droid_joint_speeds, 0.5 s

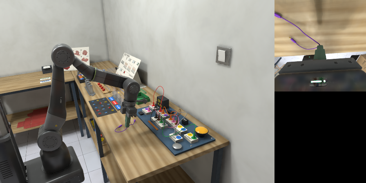R joints 9 26 89 0 76 -3, 450 -127 886, -19 3 -98, -10 -100 -1, 0. Torso joints 314. Base. Camera 52 -1012 1483, 44 81 -38, 87 -49 -6

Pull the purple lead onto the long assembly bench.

[0.28, 0.28, -0.04, -0.09, -0.14, -0.23, 1.00, 0.000, 0.000, 0.000, 0.000]
